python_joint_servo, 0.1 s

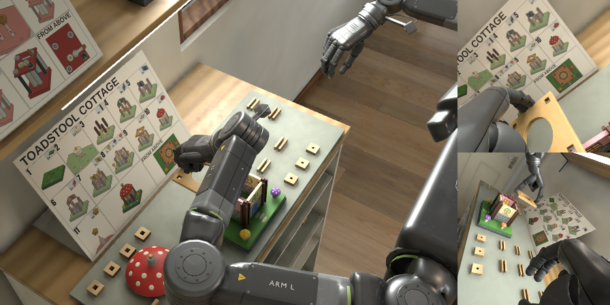R joints 98 88 -96 92 141 -67 -71, 407 -398 1041, 13 28 -95, 40 86 31, 32, tips 15 24 124, 24 71 125, 7 70 125, -10 41 66, -22 39 59. L joints 96 27 -89 104 56 -84 77, 515 50 1031, 3 3 -100, -100 2 -3, 96, tips 14 8 124, 24 -103 125, 6 -103 125, -10 -41 57, -22 -42 51. Torso joints 311. Base. Camera 41 686 2014, 35 -55 -76, -84 -54 0
right.servo_j([1.717, 1.536, -1.678, 1.610, 2.468, -1.166, -1.247])
right.gripper.move(0.032)
right.move_thumb(0.015, 0.024, 0.124)
right.move_index(0.024, 0.071, 0.125)
right.move_middle(0.007, 0.070, 0.125)
right.move_ring(-0.010, 0.041, 0.066)
right.move_little(-0.022, 0.039, 0.059)
left.servo_j([1.667, 0.470, -1.550, 1.818, 0.983, -1.472, 1.344])
left.gripper.move(0.096)
left.move_thumb(0.014, 0.008, 0.124)
left.move_index(0.024, -0.103, 0.125)
left.move_middle(0.006, -0.103, 0.125)
left.move_ring(-0.010, -0.041, 0.057)
left.move_little(-0.022, -0.042, 0.051)
torso.move(0.311)
base.move(0.000, 0.000, 0.000)

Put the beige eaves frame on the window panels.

right.servo_j([1.717, 1.536, -1.677, 1.611, 2.467, -1.166, -1.246])
right.move_thumb(0.016, 0.023, 0.124)
right.move_ring(-0.010, 0.040, 0.065)
right.move_little(-0.021, 0.039, 0.059)
left.servo_j([1.693, 0.397, -1.554, 1.908, 1.003, -1.574, 1.482])
left.gripper.move(0.081)
left.move_thumb(0.014, -0.003, 0.126)
left.move_index(0.023, -0.097, 0.126)
left.move_middle(0.006, -0.098, 0.126)
left.move_ring(-0.011, -0.042, 0.057)
left.move_little(-0.021, -0.041, 0.052)
